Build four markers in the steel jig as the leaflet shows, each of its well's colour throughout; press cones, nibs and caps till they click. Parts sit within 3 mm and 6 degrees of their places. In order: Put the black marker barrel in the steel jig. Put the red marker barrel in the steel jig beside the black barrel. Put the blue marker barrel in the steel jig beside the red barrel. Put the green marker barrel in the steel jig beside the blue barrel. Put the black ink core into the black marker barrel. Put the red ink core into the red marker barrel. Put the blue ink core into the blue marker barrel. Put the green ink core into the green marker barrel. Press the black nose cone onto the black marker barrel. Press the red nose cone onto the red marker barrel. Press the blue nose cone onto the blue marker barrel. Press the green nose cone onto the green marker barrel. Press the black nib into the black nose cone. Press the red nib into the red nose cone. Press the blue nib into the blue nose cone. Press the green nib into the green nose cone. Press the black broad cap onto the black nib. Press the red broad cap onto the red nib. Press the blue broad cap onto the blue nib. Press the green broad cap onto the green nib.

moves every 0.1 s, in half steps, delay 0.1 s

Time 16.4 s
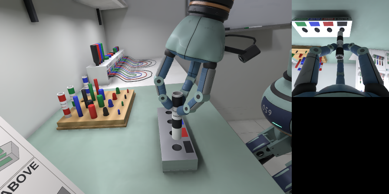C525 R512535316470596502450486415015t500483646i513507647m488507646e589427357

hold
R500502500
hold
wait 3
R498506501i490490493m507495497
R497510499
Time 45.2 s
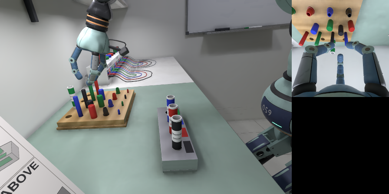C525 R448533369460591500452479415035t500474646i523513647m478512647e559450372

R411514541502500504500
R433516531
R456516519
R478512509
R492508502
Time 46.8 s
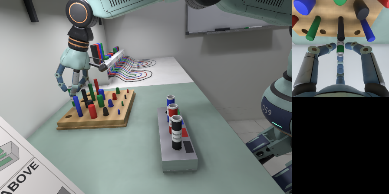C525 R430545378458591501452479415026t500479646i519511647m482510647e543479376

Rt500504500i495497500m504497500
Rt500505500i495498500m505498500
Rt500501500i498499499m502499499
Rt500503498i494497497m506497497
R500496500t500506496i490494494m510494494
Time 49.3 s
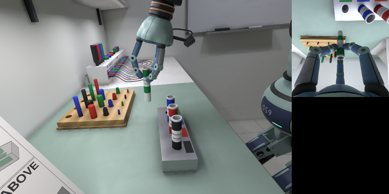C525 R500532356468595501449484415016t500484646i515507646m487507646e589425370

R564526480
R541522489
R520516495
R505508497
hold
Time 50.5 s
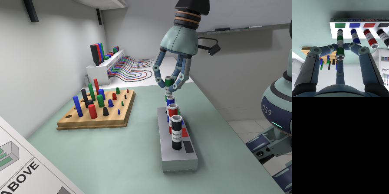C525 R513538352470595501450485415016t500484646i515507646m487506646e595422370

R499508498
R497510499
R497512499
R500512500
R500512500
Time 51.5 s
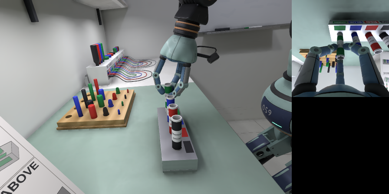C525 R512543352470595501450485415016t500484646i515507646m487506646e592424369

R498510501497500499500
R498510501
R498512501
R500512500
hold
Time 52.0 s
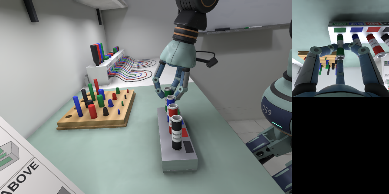C525 R512547352470596500450484415016t500484646i515507646m487506646e589425369

R501502502
hold
R500500500
Ri491494495m506497498
R500502500t500503499i496497498m502499499
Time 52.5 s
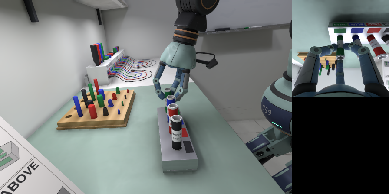C525 R512547353470596500450484415016t500484646i515507646m487506646e589425369

Rt500499500i501500500m499500500
R500502500t500497500i503501500m498501500
Rt500495500i504502500m496502500
R502498499t500492500i506504500m493505500
R504492498t500494500
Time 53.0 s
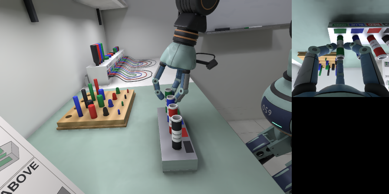C525 R512548353470596500450484415024t500479646i518509646m484508646e589426369

R502472499
R496448502
R481426507i500501500m499501500
R464418513499500498500
R439436521
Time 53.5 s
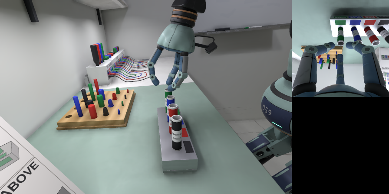C525 R511537353470595500450484415034t500475646i522512647m478512646e595423370

R416464528501500497500
R404494531
R402512532
R405520533502502499500
R403522534
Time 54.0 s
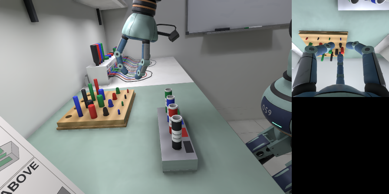C525 R489529360473596500450485415035t500475646i522513647m478512646e583429371

R400522533500500500500
R402520532
R405520533501500502500
R403522534
R404522531
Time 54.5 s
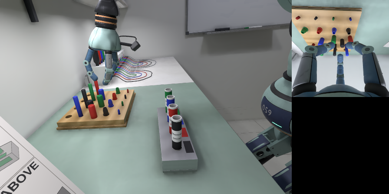C525 R460535371474597500449487415035t500475646i522513647m478512646e561447373

R409520529500500500500
R429520523
R452520517
R475514508
R490508503
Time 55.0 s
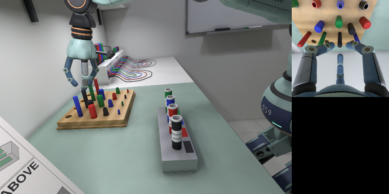C525 R441540377475597500449487415035t500475646i522513647m478512646e544475375

R498504501
hold
hold
hold
hold
R502512499t500504500i496497500m504498500
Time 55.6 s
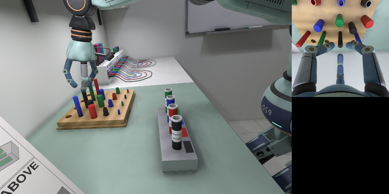C525 R441541377474597500449487415035t500475646i522513647m478512646e544477375

R502522499
R500522500i496498500m504498500
R500518500t500504501i496498500m504498500
R500510500i496498500m504498500
R500504500501500502500t500504500i496498500m504498500
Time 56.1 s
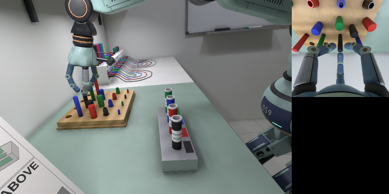C525 R441545377474597500449487415026t500479646i518510647m482510646e543477375

R500500500t500506500i496497500m504498500
Ri496497500m504498500
Rt500505500i495497500m504498500
Rt500506500i495498500m504497500
Rt500503498i496498498m503498498
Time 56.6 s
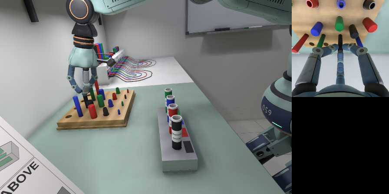C525 R441545377474596501449487415013t500486647i512507647m487508647e544476375

R500498500t500506496i493495495m508495495
R500478500t500508494i489493492m512493492
R502454499
R508438494501500511500t500508496m510494494
R521432483501500520500i490494494m509495495
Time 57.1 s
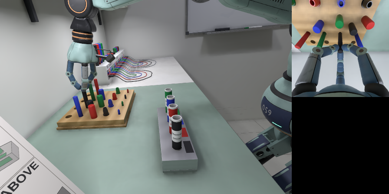C525 R441540377474596501449487415010t500487646i511506646m489507646e544475375

R541432466502500517500
R555440453502500508500
R564452444500500496500
R570464439499500485500
R572472434499500480500
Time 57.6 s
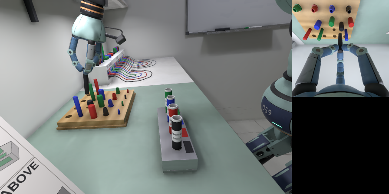C525 R451525369463593502451482415010t500487646i511506646m489507646e560448371

R574478433499500480500
R574484433498500483500
R576486432498500487500
R578484431
R578484431500500496500
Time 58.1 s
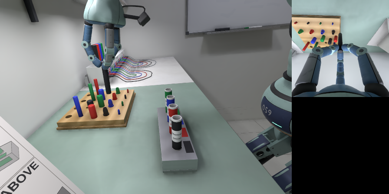C525 R473518349477597501449489415010t500487646i511506646m489507646e570438365

R578486431500500496500
R577486434500500496500
R578486431500500496500
R576486432500500496500
R573486435
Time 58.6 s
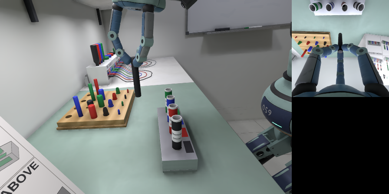C525 R495514330480598501448490415010t500487646i511506646m489507646e584429362

R569488442
R555494453
R535500467
R516504483
R505506496
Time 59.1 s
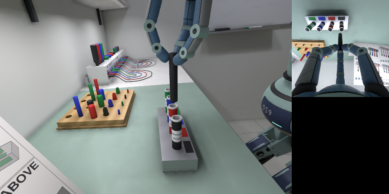C525 R510512316480598501448491415010t500487646i511506646m489507646e592425360

R500504500499500498500
hold
hold
hold
hold
R500520500499500503500
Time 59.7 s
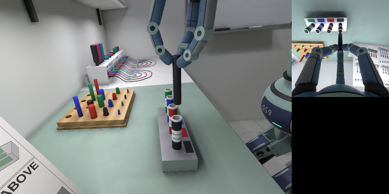C525 R512513315481598501448491415010t500487646i511506646m489507646e592425360

R500538500
R500536500499500503500
R500526500
R500522500
R500526500
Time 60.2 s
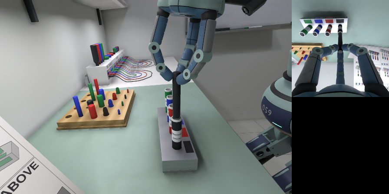C525 R512520315480598500448489415010t500487646i511506646m489507646e591426359

R500542500
R500558500
R500562500
R500556500
R500540500
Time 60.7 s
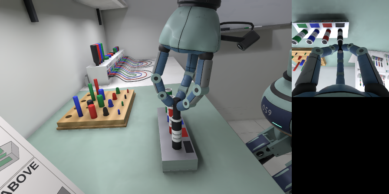C525 R511534315480598500448489415010t500487646i511506646m489507646e587428357

R500522500
R501508502
hold
R500500500
hold
Rt500506498i493495496m506496497
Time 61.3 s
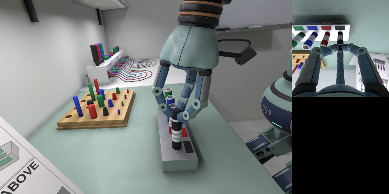C525 R512538315480598500448489415010t500487646i511506646m489507646e585430356

R500498500t500502499i497498499m502498499
Rt500499500i501501500m499501500
Rt500497500i503502500m497502500
Rt500495500i504503500m496503500
R500498500t500492500i507504500m493504500
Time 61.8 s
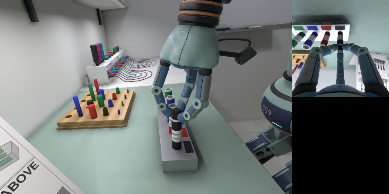C525 R512538315480598500448489415015t500484646i513507646m487508646e585430356

R499494503t500494500m495503500
R488478517t500497500
R474466533i501501500m499501501
R457474557501500502500
R444490576
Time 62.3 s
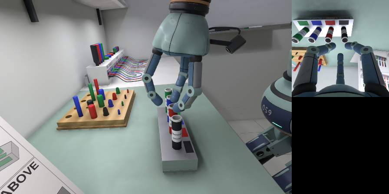C525 R508533320479598500448489415028t500478647i519511646m481511646e585429358

R435502585
R435506585501500502500
R437508584
R436508587500500504500
R436508587
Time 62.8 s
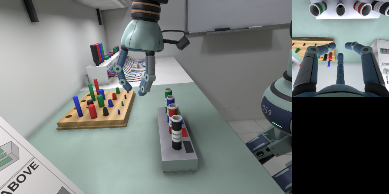C525 R490534343478598500448489415029t500478647i519511646m481511647e579432364

R437506586502500504500
R437506584502500504500
R437508584500500504500
R437508584
R437506584502500504500
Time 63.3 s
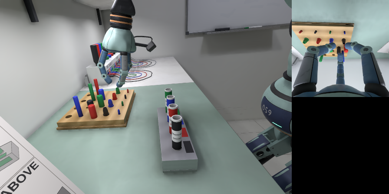C525 R473536367476597500449487415029t500478647i519511646m481511647e568440371

R435508585502500504500
R437508584502500504500
R436508587
R437508584500500504500
R438508583
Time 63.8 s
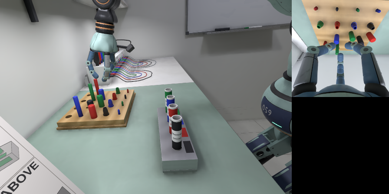C525 R457537388474597501449487415029t500478647i519511646m481511647e556454380

R440508578
R454510560
R470512539
R485510519
R494508505
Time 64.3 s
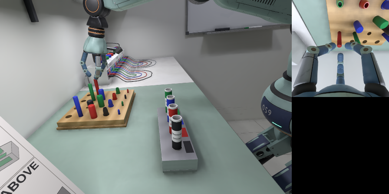C525 R443540406473596500450486415029t500478647i519511646m481511647e545475390

hold
hold
hold
hold
hold
R502512499t500505500i496498500m505497500
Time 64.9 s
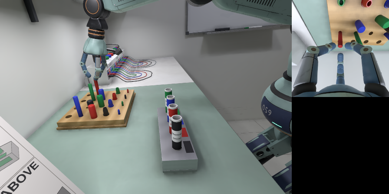C525 R443541407473596501450486415029t500478647i519511646m481511647e545477390

R502522499
R502522499t500505500i496498500m505497500
R500518500t500505500i496498500m505497500
Rt500505500i496498500m505497500
Rt500505500i496497500m505497499
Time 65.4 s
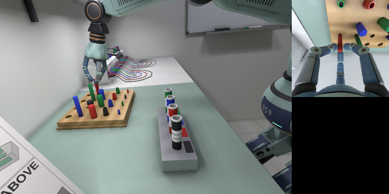C525 R443545407472596501450486415017t500484647i515509647m486508647e545477390

Rt500505500i496497500m505496499
Rt500502499i496498498m504497498
Rt500505496i492496495m508495495
R500498500t500509494i488494492m512493492
R500478500t500509495i489494494
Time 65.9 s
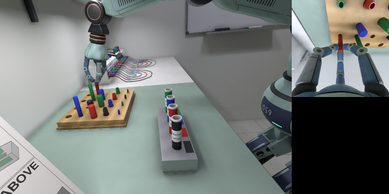C525 R443545407473596501450486415011t500487647i513507647m489506647e545477390

R505456497t500508496m511494494
R528454480
R555462458
R575466443501500497500
R583470437
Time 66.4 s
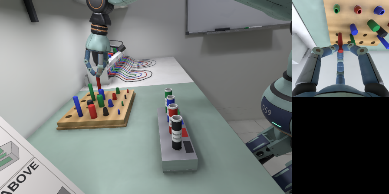C525 R447537404472596501450486415010t500487646i512507646m490506646e551463387

R582472436500500496500
R581472434
R579474430499500494500
R577474425
R574472424500500496500
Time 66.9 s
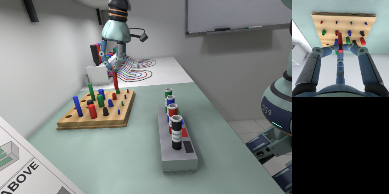C525 R471529384474597501449487415010t500487646i512507646m490506646e569439378

R571472421499500494500
R567474418499500494500
R563474416
R563472414500500496500
R560472413499500494500
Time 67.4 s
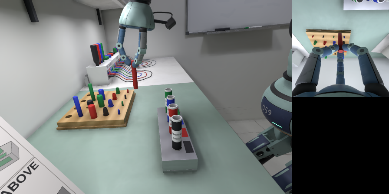C525 R490521363477597501449489415010t500487646i512507646m490506646e585428371

R555474411
R552474410
R552474410498500496500
R547476415
R535486434499500498500
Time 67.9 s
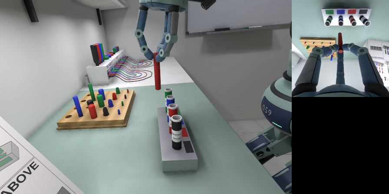C525 R505515341479598501449490415010t500487646i512507646m490506646e595423367

R523496455
R511502477
R503504492
R500504500
R500502500
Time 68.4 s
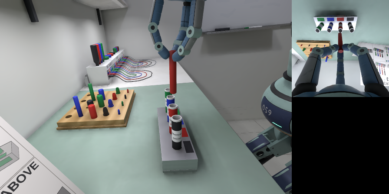C525 R512513327480598501448490415010t500487646i512507646m490506646e596422365

hold
hold
hold
R499518503496500502500
R497534504493500504500
R499534503
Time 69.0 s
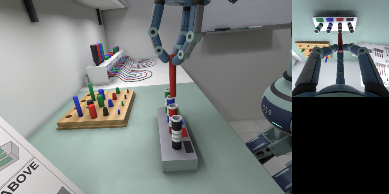C525 R512514328480598500448489415010t500487646i512507646m490506646e596422365

R500528500
R500524500
R501526502
R500542500i489493494m510495495
R500556500
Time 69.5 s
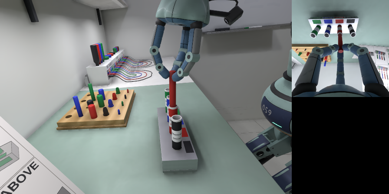C525 R512524328479598497449487415010t500487646i512507646m490506646e594423365

R500562500
R500556500
R500540500
R500522500
R500510500
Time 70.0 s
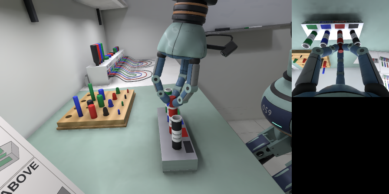C525 R511538328479598498449487415010t500487646i512507646m490506646e588427362

hold
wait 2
Rt500504498i494497497m505497497
R500498500t500499500i499500500m501500500
Rt500498500i502501500m498501500
Rt500496500i504502500m496502500
